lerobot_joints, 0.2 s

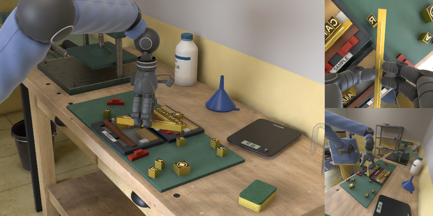R joints 5 135 -8 114 -73 41 -80, 488 -643 965, -6 -2 -100, -97 -23 7, 8, tips 0 -16 158, 15 14 160, -15 15 159. Torso joints 399. Base. Camera -680 -1281 1626, 81 41 -42, 45 -89 1
{"j1.pos": 5.1, "j2.pos": 135.4, "j3.pos": -7.6, "j4.pos": 113.7, "j5.pos": -72.6, "j6.pos": 40.6, "j7.pos": -79.7, "grip.pos": 5, "thumb_x.pos": 0.0, "thumb_y.pos": -16.3, "thumb_z.pos": 157.9, "index_x.pos": 15.2, "index_y.pos": 14.3, "index_z.pos": 159.7, "middle_x.pos": -15.2, "middle_y.pos": 14.7, "middle_z.pos": 158.7, "t1.pos": 398.8, "forward.pos": 0.0, "left.pos": 0.0, "turn_left.pos": 0.0}

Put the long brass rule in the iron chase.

{"j1.pos": 4.3, "j2.pos": 133.7, "j3.pos": -3.3, "j4.pos": 116.0, "j5.pos": -73.6, "j6.pos": 41.3, "j7.pos": -58.5, "grip.pos": 0, "thumb_x.pos": 0.0, "thumb_y.pos": -4.7, "thumb_z.pos": 151.4, "index_x.pos": 15.2, "index_y.pos": 3.4, "index_z.pos": 154.0, "middle_x.pos": -15.2, "middle_y.pos": 5.6, "middle_z.pos": 154.0, "t1.pos": 399.1, "forward.pos": 0.0, "left.pos": 0.0, "turn_left.pos": 0.0}
